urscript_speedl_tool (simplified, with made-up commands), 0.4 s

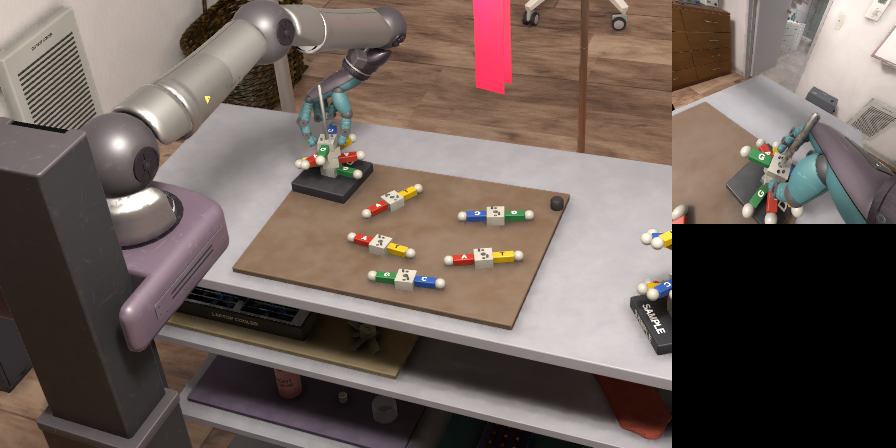R -142 1065 1671, -8 95 -31, -98 -1 22, 41, tips 15 19 124, 24 74 125, 6 75 125, -10 40 63, -22 39 56. Base. Camera 1176, -7 60 79, 99 12 0

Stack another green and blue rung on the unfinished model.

speedl(in_tool([0.004, -0.020, -0.176, -0.14, 0.00, 0.42]), a=5)
rq_move(147)
set_thumb([0.000, 0.000, 0.000])
set_index([0.000, 0.000, 0.000])
set_middle([0.000, 0.000, 0.000])
set_ring([0.000, 0.001, 0.007])
set_little([0.000, 0.001, 0.008])
set_base([0.000, 0.000, 0.000])
